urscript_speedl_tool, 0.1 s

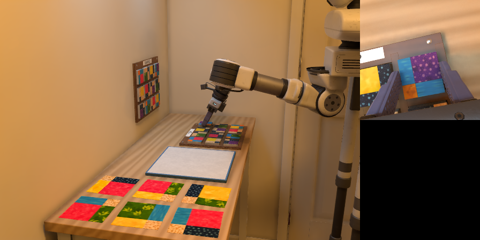R 111 448 1608, -44 89 11, 25 0 97, 55. Base. Camera 1283, 0 26 96, 100 1 0

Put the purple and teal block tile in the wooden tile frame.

speedl(in_tool([-0.005, 0.003, 0.015, 0.00, 0.00, 0.00]), a=5)
rq_move(151)
set_base([0.000, 0.000, 0.00])
